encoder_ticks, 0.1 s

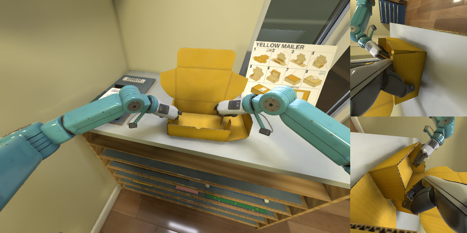R joints 75 31 -63 89 68 -53 -50, 632 -75 934, 59 -1 -81, 2 100 0, 0, tips 16 41 123, 21 53 125, 4 53 124. L joints 63 45 -57 106 58 -50 -50, 595 149 914, 69 7 -72, -5 100 6, 3, tips 15 -42 123, 20 -61 125, 4 -60 125. Torso joints 255. Base. Head 14 43. Camera 169 21 1315, 71 18 -68, 25 -97 0
2901,2398,1333,3063,2818,1449,1478,0,16,41,123,21,53,125,4,53,124,2763,2560,1402,3257,2711,1482,1480,3,15,-42,123,20,-61,125,4,-60,125,255,0,0,2048,2212,2536

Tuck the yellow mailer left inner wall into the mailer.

2902,2396,1333,3056,2828,1449,1465,0,21,66,111,20,38,118,4,46,121,2760,2560,1400,3255,2706,1486,1478,0,18,-65,112,20,-45,119,4,-51,121,255,0,0,2048,2212,2536
